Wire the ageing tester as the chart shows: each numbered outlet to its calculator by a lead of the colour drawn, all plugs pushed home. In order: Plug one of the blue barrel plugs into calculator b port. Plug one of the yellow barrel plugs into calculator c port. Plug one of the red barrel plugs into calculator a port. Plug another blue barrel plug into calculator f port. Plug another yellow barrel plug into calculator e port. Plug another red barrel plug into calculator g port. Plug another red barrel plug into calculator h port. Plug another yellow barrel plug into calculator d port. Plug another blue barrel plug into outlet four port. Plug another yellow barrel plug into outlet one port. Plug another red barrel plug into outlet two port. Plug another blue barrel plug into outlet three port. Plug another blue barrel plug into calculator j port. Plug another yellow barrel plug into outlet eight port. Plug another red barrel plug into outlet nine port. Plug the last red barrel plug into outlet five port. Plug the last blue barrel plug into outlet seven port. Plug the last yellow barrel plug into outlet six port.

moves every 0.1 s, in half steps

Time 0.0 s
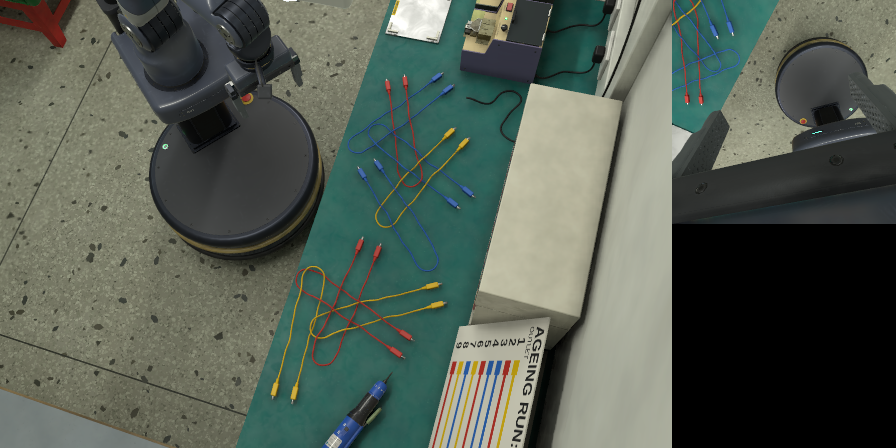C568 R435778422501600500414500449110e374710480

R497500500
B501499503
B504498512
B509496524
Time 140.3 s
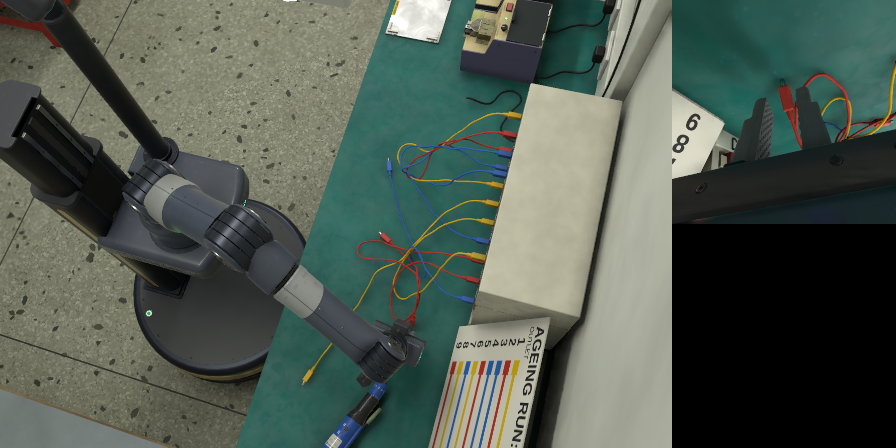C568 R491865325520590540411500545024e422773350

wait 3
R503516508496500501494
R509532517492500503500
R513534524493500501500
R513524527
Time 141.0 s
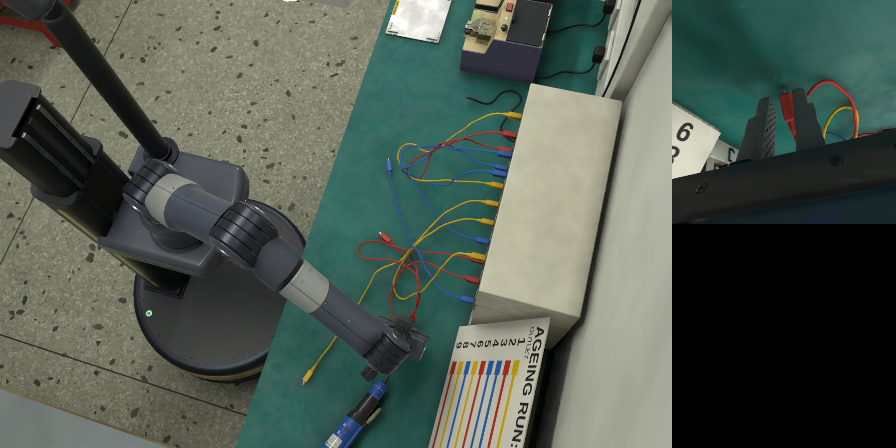C568 R493871328518591536411500545018e425774352

R510516524497500500500
R507510518
R503504508
hold
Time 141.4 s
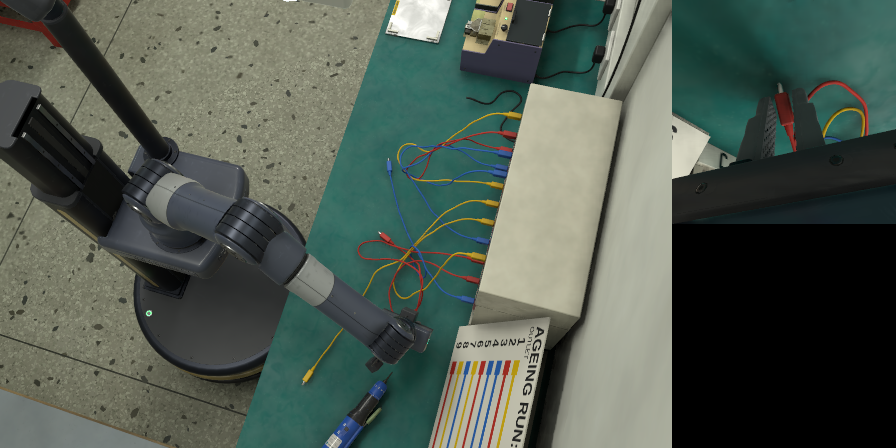C568 R495873332518592535411501545018e426775353

R499498501500500500482
hold
hold
hold
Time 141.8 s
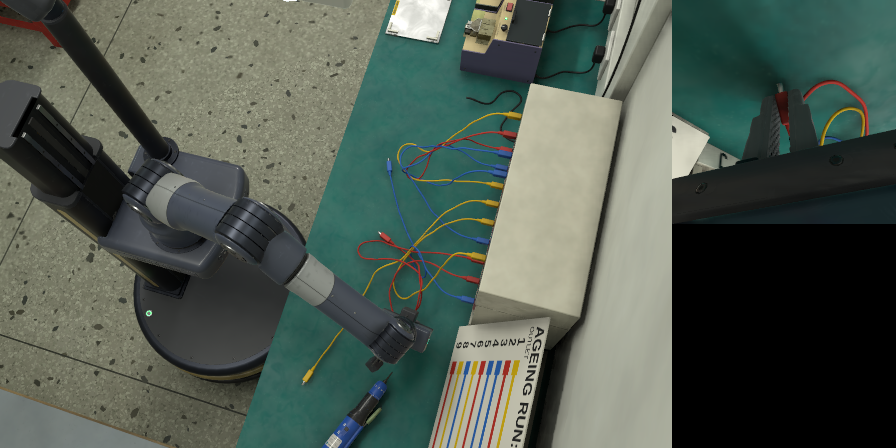C568 R495874332518592535411500545011e427775353

hold
hold
R494478492493486504500
R490458482484470507500
R490442482479460507500
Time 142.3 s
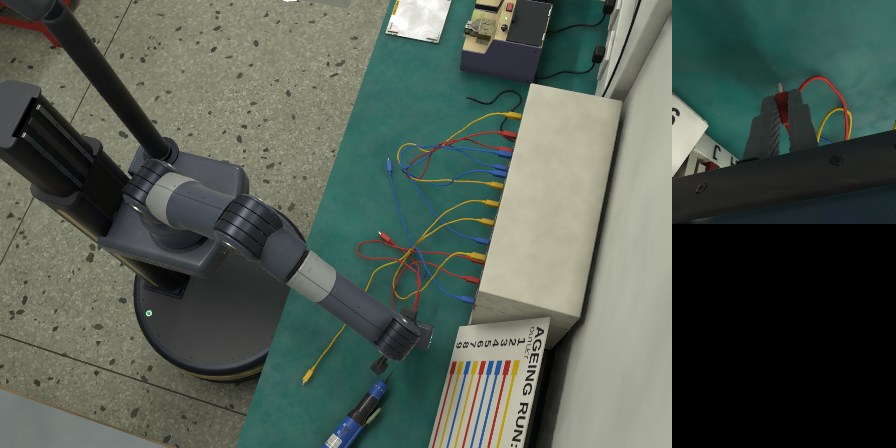C568 R494869330512594531406500535011e426773355

R489438489475456509500
R491432497472452506500
R493428507469450503500
R494428514469450500500
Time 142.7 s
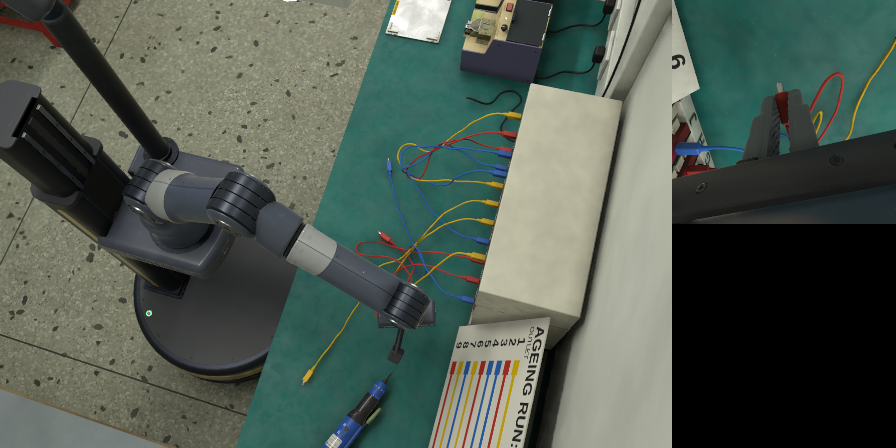C568 R493853330500600509400500495011e425766362

R497428520469450497500
R499432524469450495500
R503432528470450490500
R507432530473450487500
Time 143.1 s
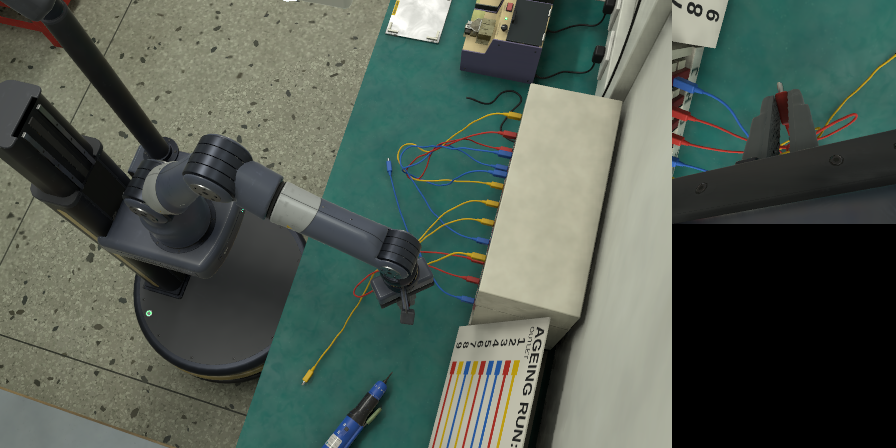C568 R493838336507599487409500458011e417753374

R512434531473450485500
R516438532474452483500
R520440534476454482500
R527450530483462483500
